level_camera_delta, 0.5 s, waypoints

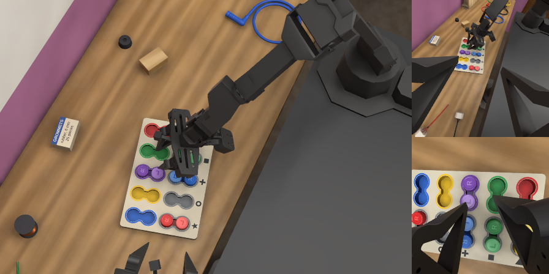R -49 1443 534, -47 88 -5, -14 -2 99, 41. L -30 1189 259, 13 58 80, 97 9 -22, 66. Camera 2234, 3 93 38, 100 -3 0

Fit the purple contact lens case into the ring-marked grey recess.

R462508482498492498499 L500501500500500500500
